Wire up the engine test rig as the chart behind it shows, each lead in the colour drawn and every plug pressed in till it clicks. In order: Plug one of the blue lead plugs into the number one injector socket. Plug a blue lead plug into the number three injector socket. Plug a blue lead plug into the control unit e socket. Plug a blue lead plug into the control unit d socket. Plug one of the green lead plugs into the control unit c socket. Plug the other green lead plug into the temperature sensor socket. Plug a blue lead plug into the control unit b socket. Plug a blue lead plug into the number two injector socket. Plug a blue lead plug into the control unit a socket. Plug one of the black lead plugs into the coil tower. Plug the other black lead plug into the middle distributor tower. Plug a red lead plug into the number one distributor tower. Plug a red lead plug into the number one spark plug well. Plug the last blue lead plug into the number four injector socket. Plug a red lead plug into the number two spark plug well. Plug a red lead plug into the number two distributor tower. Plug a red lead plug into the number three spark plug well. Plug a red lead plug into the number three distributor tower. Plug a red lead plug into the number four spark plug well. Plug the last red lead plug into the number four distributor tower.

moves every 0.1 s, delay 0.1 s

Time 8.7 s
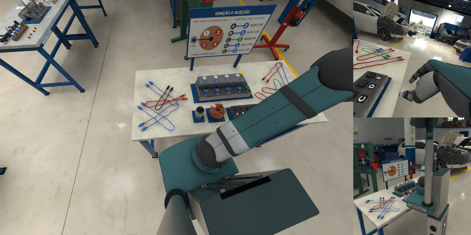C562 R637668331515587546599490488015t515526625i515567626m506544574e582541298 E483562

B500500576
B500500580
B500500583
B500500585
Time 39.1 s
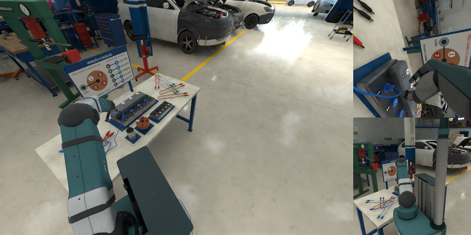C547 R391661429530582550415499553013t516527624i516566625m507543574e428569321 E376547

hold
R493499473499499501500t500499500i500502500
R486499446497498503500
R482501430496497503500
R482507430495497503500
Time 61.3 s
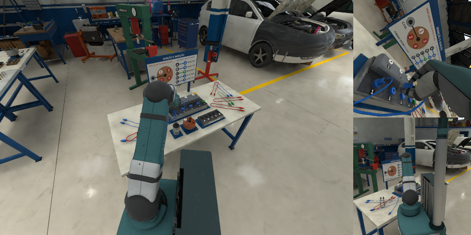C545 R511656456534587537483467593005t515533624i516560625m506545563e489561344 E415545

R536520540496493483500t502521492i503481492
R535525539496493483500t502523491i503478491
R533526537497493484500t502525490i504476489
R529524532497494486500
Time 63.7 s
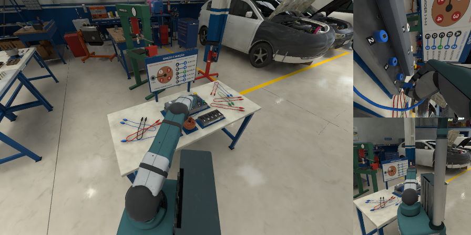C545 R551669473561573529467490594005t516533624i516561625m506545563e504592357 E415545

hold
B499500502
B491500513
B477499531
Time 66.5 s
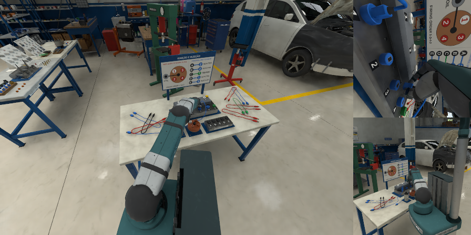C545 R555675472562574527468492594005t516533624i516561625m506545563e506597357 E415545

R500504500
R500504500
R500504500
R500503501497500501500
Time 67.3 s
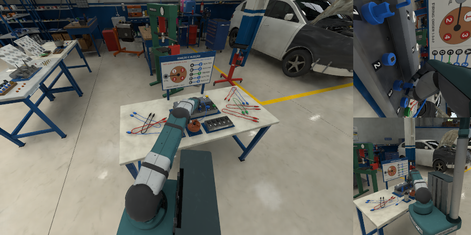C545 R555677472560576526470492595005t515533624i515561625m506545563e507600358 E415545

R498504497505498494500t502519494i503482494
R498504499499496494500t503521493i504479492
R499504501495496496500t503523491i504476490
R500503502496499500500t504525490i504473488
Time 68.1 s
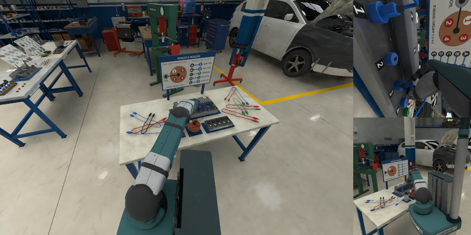C545 R555678472562573528467492594003t515535624i517561625m506545563e506599358 E415545

hold
Rt505527488i504471486
R500505499t506529487i505470485
R500507498
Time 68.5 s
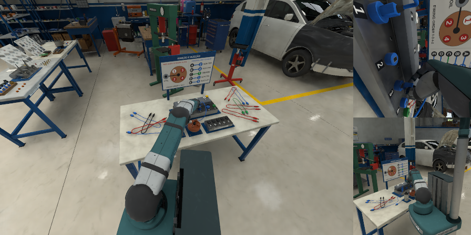C545 R555678472562573528467492594003t515535624i517561625m506545563e506599358 E415545

R500509498
R500511499
R500513499
R500514499
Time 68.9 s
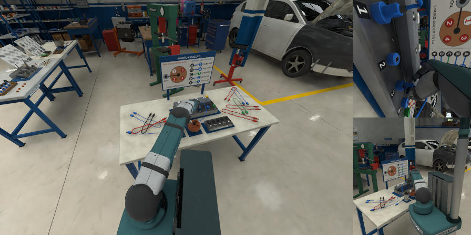C545 R555679472562573528467492594003t514535624i515561625m506545563e507600358 E415545

R500513499
R500514499
R500514499
R500514499t505529486
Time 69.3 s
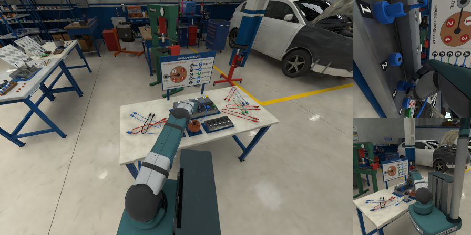C545 R555680473563573529467491594003t514535624i515561625m506545563e507601359 E415545

hold
hold
R500507500499500500500t504522491i504476490
R500501500500500500500t502508498i502492498
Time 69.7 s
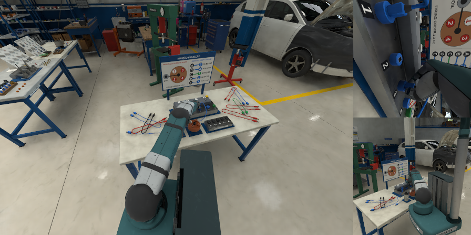C545 R555680472563573529468491594003t513536623i518562625m506545563e507601359 E415545

R500500500t500499500i499501500
Rt499497500i494503499
Rt500495500i498504499
Ri499503500
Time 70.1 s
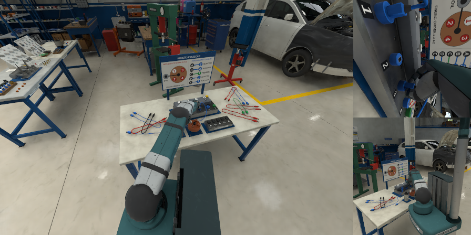C545 R555680472562573528468491594007t512533623i517565625m506545563e506600358 E415545

R498497499i498502500
R496492498t501497500i498499500m500499505
R493480497500499500500t502497501i499499500m500499506
R491468496
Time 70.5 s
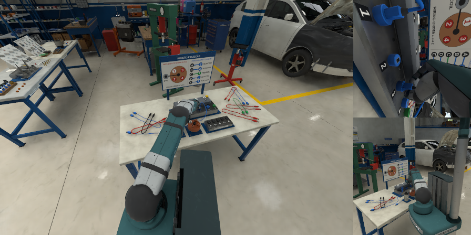C545 R554678471562573529467491594011t513529623i515567625m506544565e506598357 E415545

R490460495500499500500
R492461495m500498504
R495475498t501500500
Rm500499504
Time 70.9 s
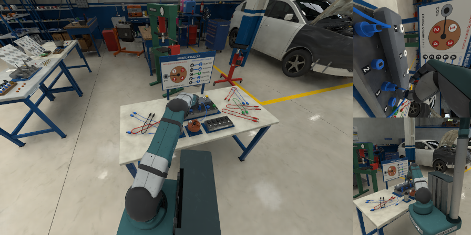C545 R550662470562573530466491594012t515527624i515567625m506542571e504584354 E415545

hold
hold
R476492488499500504500t500498500i500501500m500501501
R452485476499499508500m500501501
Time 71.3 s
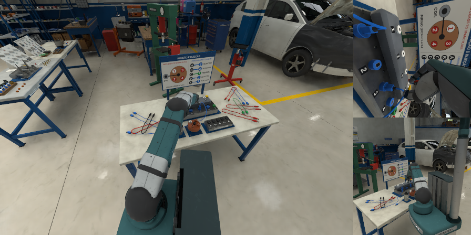C545 R547662468560574529466491594012t515527624i515567625m506542573e502581353 E415545

R437485469498499510500
R436495467497499511500m500501501
R436502469496499512500
R436504469496499512500
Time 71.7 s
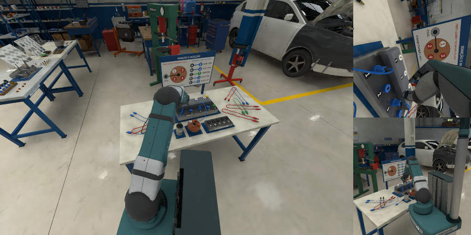C545 R524659457550582528466488593015t515526624i515568625m507543574e494567347 E415545

R435507468496499511500
R435511468496499511500
R435515469495498510500
R435516470495498510500
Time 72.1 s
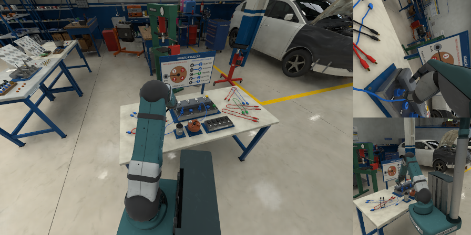C545 R495663443536590525466488593015t515526624i515568625m507543574e483556341 E415545

R435516470494497510500
R435516470494497509500
R435517469494497509500
R434517469494497509500
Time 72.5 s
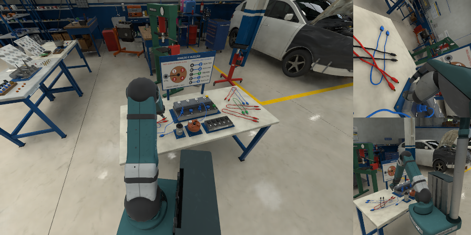C545 R469670430523596519464491593015t515526624i515568625m507543574e474554338 E415545

R434516470494496508500
R434516470493496507500
R434517470493496507500
R434517469493496507500
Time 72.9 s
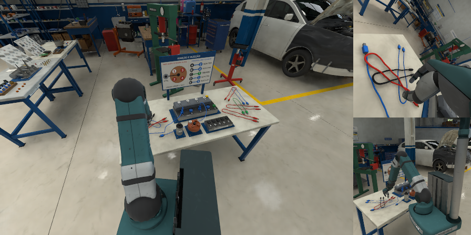C545 R443677418512599511460495591015t515526624i515568625m507543574e463554337 E415545

R434517469493496506500
R438515471493496505500
R459510481495497503500
R482503492
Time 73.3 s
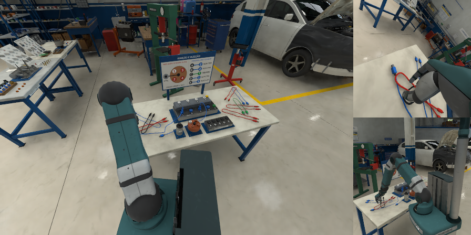C545 R421683407505600503455500589015t515526624i515568625m507543574e453556337 E415545

hold
hold
hold
hold
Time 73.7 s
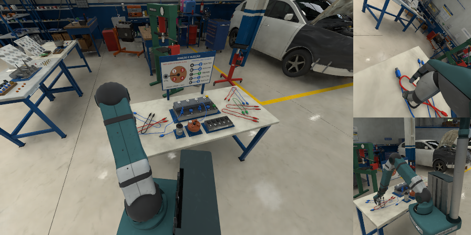C545 R419683407505600502455500589015t515526624i515568625m507543574e452556337 E415545

B496500499
B486500495
R501500500 B471500489
B456501479
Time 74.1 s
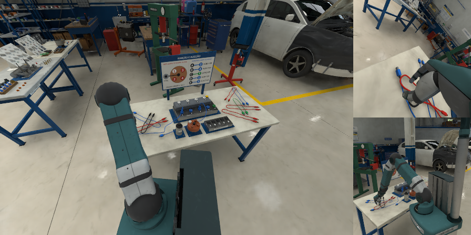C545 R420683407505600502455500589015t515526624i515568625m507543574e452557337 E415545

B445502473
B440503471
B439503473
R500500500 B443503476
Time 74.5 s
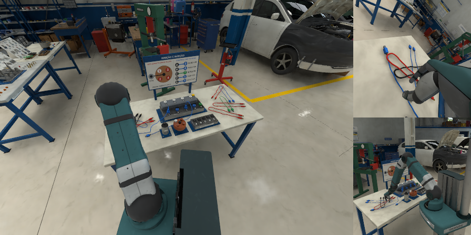C545 R419683407505600502455500589015t515526624i515568625m507543574e452557337 E415545

R500500500 B450502481
B462502485
B478502491
R498501500
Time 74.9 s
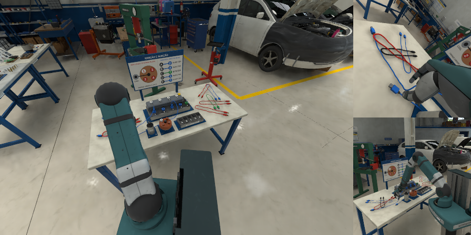C545 R419683407504600502455500589015t515526624i515568625m507543574e451557337 E415545

hold
hold
hold
hold
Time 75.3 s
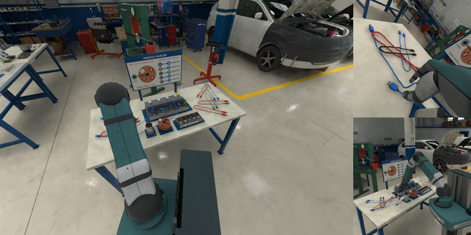C545 R419683407505600502455500589015t515526624i515568625m507543574e452557337 E415545

hold
R494516500500499500500 B500500500
R489531500500498500500
R488535500
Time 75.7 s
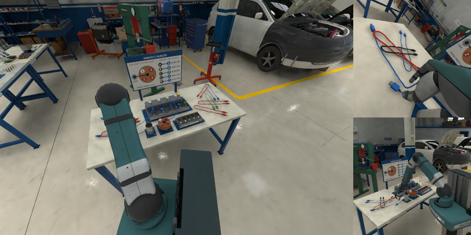C545 R417689407505600502454500589015t515526624i515568625m507543574e450561340 E415545

R492528500
R497519499
R499515499
R499512500
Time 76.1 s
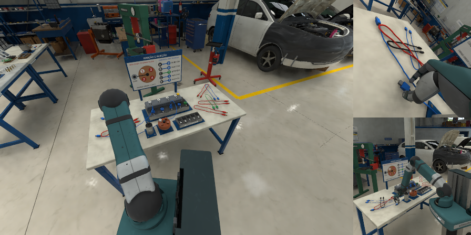C545 R415697407504600502453500588015t515526624i515568625m507543574e447567343 E415545

R500510500500500500500
hold
hold
Rt500505500i500496500
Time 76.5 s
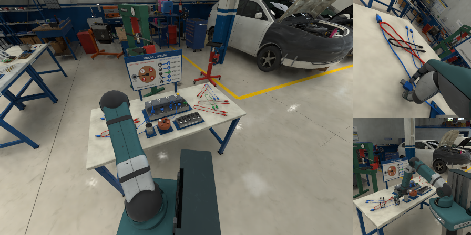C545 R415700407504600502453500588015t515526624i515567625m507543574e447569345 E415545

hold
R501501500i500495500
Rt500504500i500494500
R501501499t500504500i501494500
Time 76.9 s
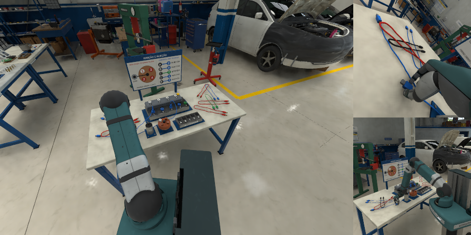C545 R415700407504600502453500588008t515531624i515564626m507543574e447569345 E415545

Rt500504500i501494500
Rt500500499i501497499
R501501499499501501500t500505499i501492498m500500499
R501501500498506504500t501509497i502488496m500500497
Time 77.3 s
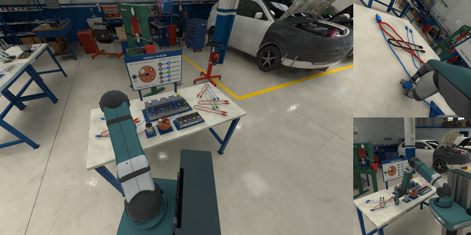C545 R415700407504600502453500588006t515532624i516562626m507543574e447569345 E415545

R502501500497511507500t501512497i502487496
R502500500496514509500m500500497
R502500500496515510500m500500497
R502500501497515510500m500500497
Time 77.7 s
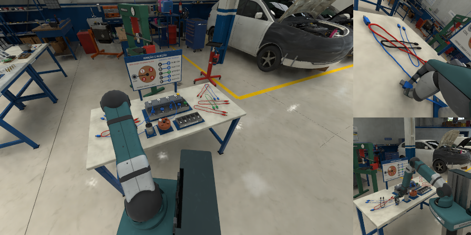C545 R415700407492600498470500595005t515532624i516560626m507544570e448569345 E415545

R503501500497515510500m500500497
R503501500498514510500
R502501499499514511500m500500497
R502501499499514512500
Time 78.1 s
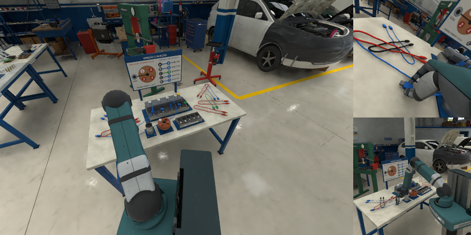C545 R416700407479598498488500599005t514532624i516560626m507544568e448569346 E415545

R502501499499514512500m500500497
R503502499500513512500
R503502499501513512500
R502502499501513513500m500501498
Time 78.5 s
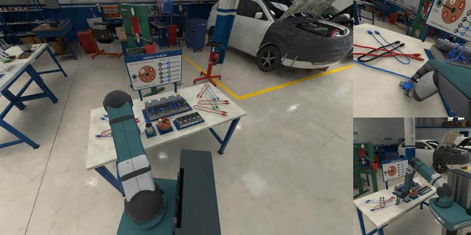C545 R416700407463593503507500600004t514533624i516560626m507544564e449570347 E415545

R502502499502512513500
R502503498503512514500
R502503498504511514500
R502504498504510514500
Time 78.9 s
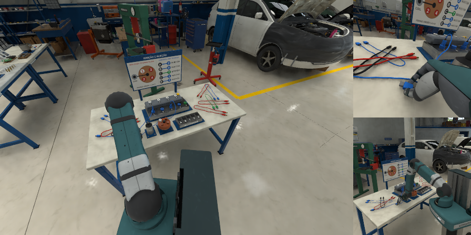C545 R416700406445582515526500597005t515532624i516560626m507545563e449574349 E415545

R502504498505510515500
R502505498505509515500
R502505499506508515500
R501505499506507515500
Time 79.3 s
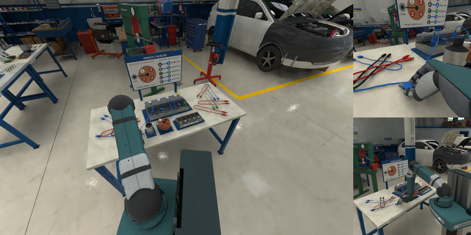C545 R416700406434570527537500593005t515532624i516560626m507545563e448578351 E415545

R501506499507507515500
R501505499505504510500
hold
R500502500
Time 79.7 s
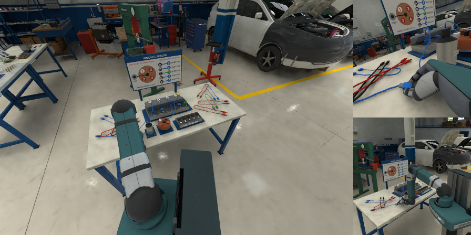C545 R416701406425556537544500590005t516532624i516560626m507545563e447586354 E415545

hold
Rt500514496i502485495
Rt501522492i503477491m500500501
Rt502527489i505473488
R500501500t502528489i505473488
R500499500
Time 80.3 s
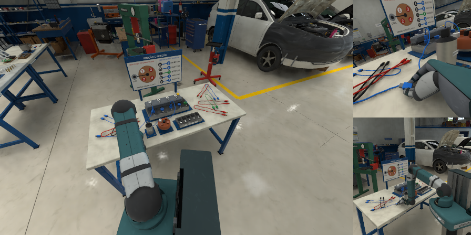C545 R416701406425555537544500590004t516533624i516559625m507545563e447587354 E415545

R500495500m500500499
R500490500
R500484500
R499478500
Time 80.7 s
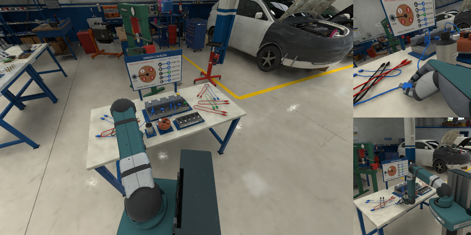C545 R416697406426556537544500590004t515533624i517559626m507545563e447583353 E415545

R499473500
R500471500
R500481500
R500493500
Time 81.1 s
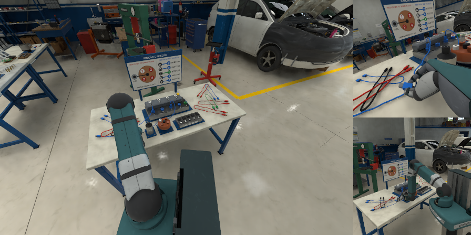C545 R416688406426556537544500590004t515533624i517560626m507545563e449575349 E415545

hold
hold
hold
hold
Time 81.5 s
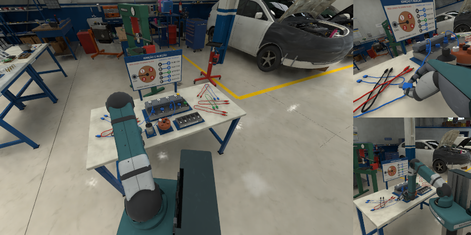C545 R416687406426556537544500590004t515533624i517560626m507545563e449573349 E415545

hold
hold
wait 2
R516483507502500493500t504526490i504474489
R533467513504501487500t503523492i503477491
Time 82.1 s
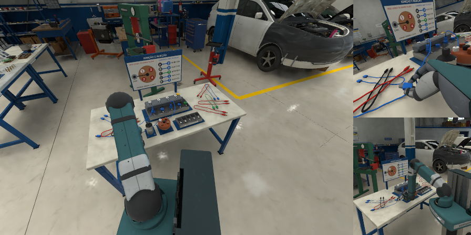C545 R419685407427558537544498590004t514533624i516560626m507545563e451571348 E415545

R543458517506501483500t503520493i503479492
R544461517505500482500t502519493i503481492
R545466520505500481500t502518494i502482493
R549471521505500480500t502517495i503483494
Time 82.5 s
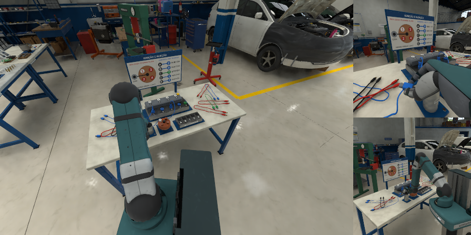C545 R434671413441569542542482589004t515533624i516559626m507545562e460559342 E415545

R552480522504500479500
R554488522503500477500t501516495i502484494
R555497523502499477500
R556503523502499477500t500516495
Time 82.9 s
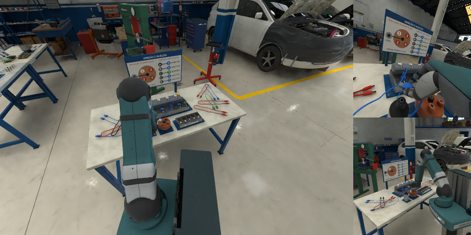C545 R459665423468583546532464588005t516532625i516559626m507545562e472553337 E415545

R555506523501499477500i503485495
R555507523500498477500t499516495
R555507523499498477500
R556508523499498477500
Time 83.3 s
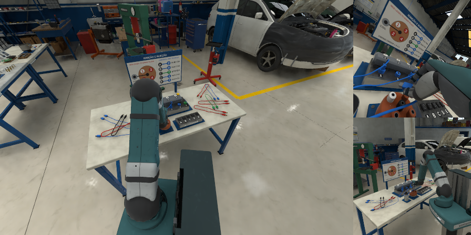C545 R479668432491589545519457588005t516532625i516560626m507545562e478555340 E415545

R556507523498497477500
R556507523497497476500t499517495i502485495
R555507523497496477500
R555508524497496477500
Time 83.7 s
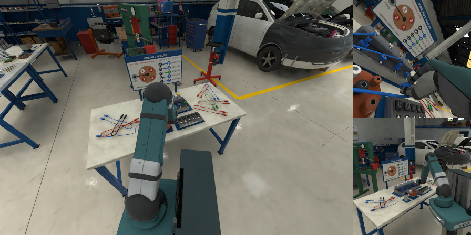C545 R502671441518589542501457590006t527529625i517556625m507545562e487561345 E415545

R557506527496495477500
R554509525495495477500
R556507527495495477500
R558508530495494478500
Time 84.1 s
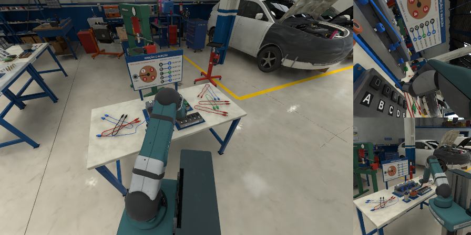C545 R526674449543582538483466593000t546533621i518548622m507545562e497569349 E415545

R549512527494494481500t483510497
R531509518495495483500i500496498
R517505511497496489500t490498502i499504503m499499512
R507503506499498495500
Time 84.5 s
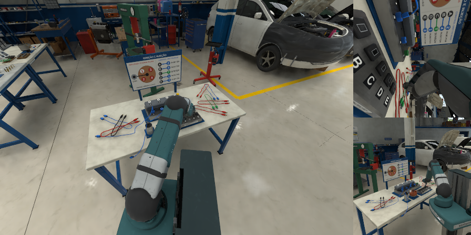C545 R545677458561570535469480593000t525542622i517549623m507544565e504582354 E415545

R499501503t490499502i499502502
Rt495503501i500498500
R499500500t499505498i501494498m501500500
R501501499t500511496i502488496m500500497
